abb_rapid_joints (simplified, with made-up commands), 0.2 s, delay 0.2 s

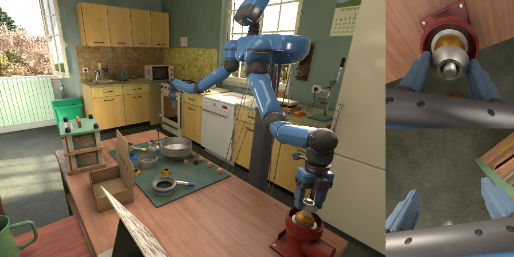R joints 51 50 50 0 -100 -51, 469 -698 944, 0 0 -100, 0 100 0, 94. L joints 86 51 55 0 -106 0, 125 834 984, 0 0 -100, -100 7 0, 59. Torso joints 693. Base. Camera 596 1376 1453, -14 -93 -34, -99 15 2
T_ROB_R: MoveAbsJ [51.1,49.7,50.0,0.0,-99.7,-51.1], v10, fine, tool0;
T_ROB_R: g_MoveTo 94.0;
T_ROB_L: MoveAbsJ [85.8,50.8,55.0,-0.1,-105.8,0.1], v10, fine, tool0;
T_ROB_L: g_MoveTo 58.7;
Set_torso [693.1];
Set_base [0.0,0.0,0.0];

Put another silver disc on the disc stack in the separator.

T_ROB_R: MoveAbsJ [51.1,49.7,49.9,0.0,-99.6,-51.1], v10, fine, tool0;
T_ROB_L: MoveAbsJ [85.8,49.7,49.5,-0.1,-99.3,0.1], v150, fine, tool0;
T_ROB_L: g_MoveTo 68.7;
